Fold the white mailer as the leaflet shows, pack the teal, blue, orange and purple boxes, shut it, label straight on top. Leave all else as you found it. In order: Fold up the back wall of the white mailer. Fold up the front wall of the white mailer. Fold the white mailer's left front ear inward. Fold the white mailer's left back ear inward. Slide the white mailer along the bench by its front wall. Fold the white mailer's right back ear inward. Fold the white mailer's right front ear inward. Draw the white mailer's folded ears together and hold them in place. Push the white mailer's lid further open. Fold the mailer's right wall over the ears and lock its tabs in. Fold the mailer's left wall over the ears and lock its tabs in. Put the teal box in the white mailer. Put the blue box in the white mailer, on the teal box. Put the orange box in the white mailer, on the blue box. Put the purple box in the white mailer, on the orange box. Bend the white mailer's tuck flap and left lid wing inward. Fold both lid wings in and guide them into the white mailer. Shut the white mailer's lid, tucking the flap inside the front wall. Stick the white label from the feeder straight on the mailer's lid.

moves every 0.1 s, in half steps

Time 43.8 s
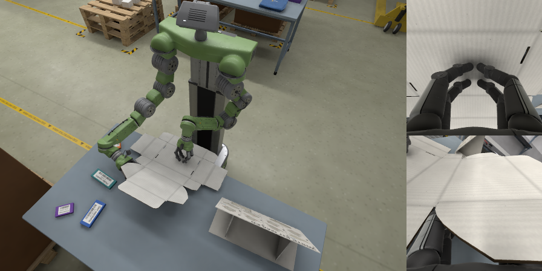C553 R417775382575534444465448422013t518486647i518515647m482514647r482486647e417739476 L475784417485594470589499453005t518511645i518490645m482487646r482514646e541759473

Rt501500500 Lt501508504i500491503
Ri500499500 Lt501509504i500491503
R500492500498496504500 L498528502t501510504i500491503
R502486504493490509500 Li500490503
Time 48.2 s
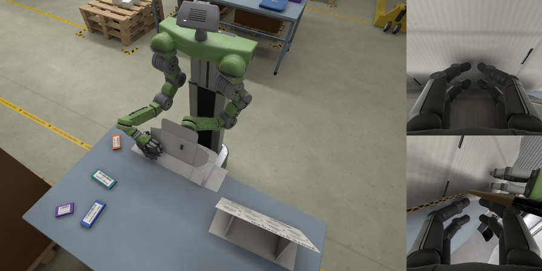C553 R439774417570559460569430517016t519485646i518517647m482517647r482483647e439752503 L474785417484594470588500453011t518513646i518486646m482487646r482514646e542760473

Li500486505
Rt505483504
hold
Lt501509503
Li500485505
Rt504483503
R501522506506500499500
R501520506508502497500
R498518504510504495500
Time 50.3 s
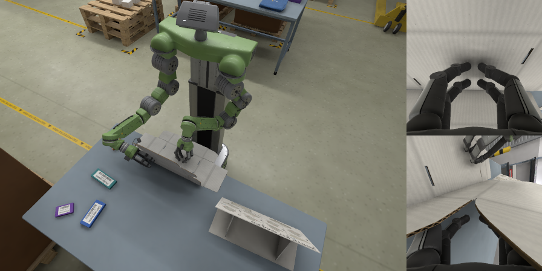C553 R429774402583544467530413461024t521477648i518517647m482517647r482483647e424742483 L474785417484594470588500453011t518513646i518487646m482487646r482514646e542760474

R488514481528520482500t498509497i500493498m500493498r500507498
R487512483524518484500t498510496i500489496m500489496r500511496
R493508489513510491500t499503499i500501500m500501500r500499500
R498504496504504498500
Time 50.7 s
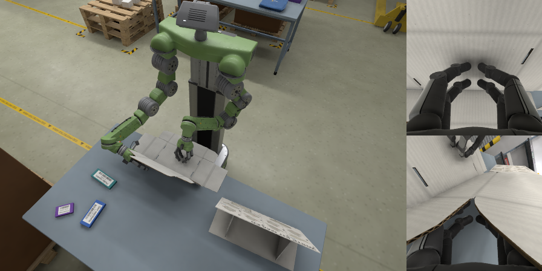C553 R427776399584540464516418445008t518486645i518510644m482510644r482490644e421741481 L474785417484594470588500453011t518513646i518486646m482487646r482514646e542760474

Li500482505
Rt500497501
Rt501498501
hold
R500502496
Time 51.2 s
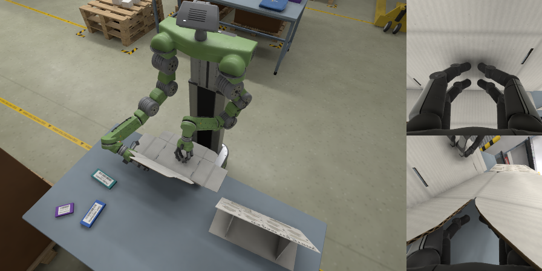C553 R427777399584540464516418444018t519482647i518516646m482517646r482483646e422742481 L474785417484594470588500453011t518513646i518486646m482487646r482514646e542760473

R501504494
hold
Rt500501499 Lt502508503
hold
Li500482506
R475500510502500500500 L504522500
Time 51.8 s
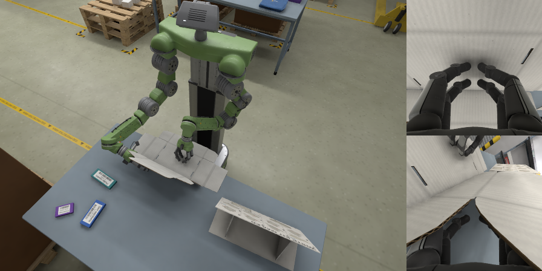C553 R427777399584541464516418444017t519483646i518516646m482517646r482483646e421742481 L474785417484594470588500453011t519513646i518486646m482487646r482514646e542760473

R437500527504502498500 L506512503498498500500t501509503i500481506m500499501
R412500536506504497500 L514494505496498502500t501515502i500475504m500493500r500506500
R406500542507506495500 L525474512494500503500t500520500i500469501m500488500r500512500
R412496542506504499500 L535456517491500505500t499515498i500467497m500483500r500517500
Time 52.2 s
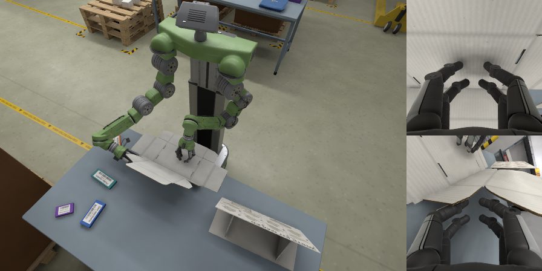C553 R413777404584540463513420441017t519483646i518516646m482517646r482483646e412737481 L476783417484594469589500454037t520524649i518471651m482483647r482517646e545759475

R422494541506502503500t500499500i500502500m500502500r500498500 L543446518490500505500t499511498i500490496m500481500r500519500
R439492533503502510500t500493500i500508500m500507500r500493500 L537456515492500503500t499510499i500498497m500481500r500519500
R458492522502500518500t500487500i500513500m500512500r500488500 L525472510494500501500t499513500i500499499m500481500r500519500
R477488514502496526500t500484500i500517500m500516500r500484500 L514486503t500516500i500492500m500481500r500519500
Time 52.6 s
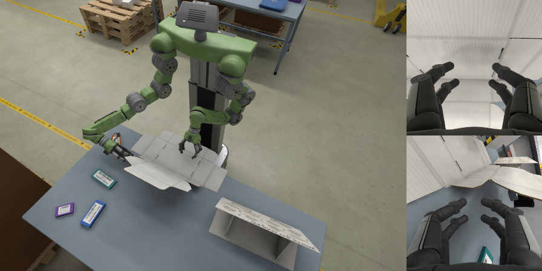C553 R396776413581546463516423439030t519477646i518523646m482522646r482478646e405733482 L484773420480591463588500453073t519543647i518454647m482459647r482541647e551756480

R489488511501494534500t500483500i500518500m500518500r500482500 L506496501t500515500i500488500m500483500r500517500
R497486508501494536500t500483500i500518500m500518500r500482500 Lt500510500
R499484508499494536500
R499486508499492534500
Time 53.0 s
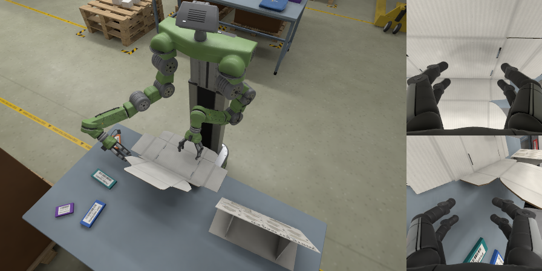C553 R393774415568565466538430440071t519456646i518543647m482542646r482458646e411733485 L485772420480591463589500453099t518557647i518443647m482443647r482557647e552756480

R499486508499492534500
R499486508499494536500 Lm500499500
R499486508499494536500
R499486508501494534500
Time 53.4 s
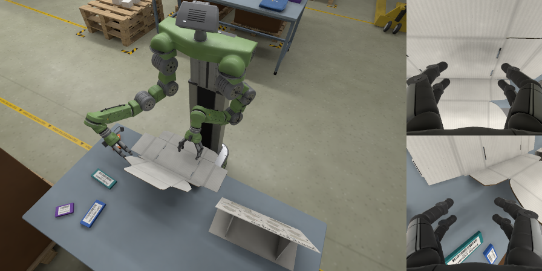C553 R392771416549581468558442443075t519454646i518545646m482545646r482455646e417735487 L485772420481591463589500453099t518558647i518443647m482442647r482557647e551756480

R499488510501492534500
R499488510499492534500e526522506 Le500498500
R499486508499494534500e527522508
R499488508499494534500e529514511 Le500500500
